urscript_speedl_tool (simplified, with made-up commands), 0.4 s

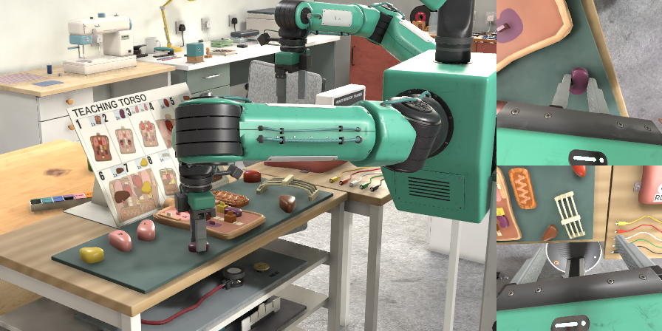R 110 375 1839, 0 100 0, 48 0 88, 110. L -106 605 1450, 1 100 0, 33 0 -94, 26. Camera 1411, 0 29 96, 100 0 0

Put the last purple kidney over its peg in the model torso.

right: speedl(in_tool([0.000, 0.000, 0.000, 0.00, 0.00, 0.00]), a=5)
right: rq_move(0)
left: speedl(in_tool([0.010, -0.018, -0.034, 0.00, 0.00, 0.18]), a=5)
left: rq_move(203)
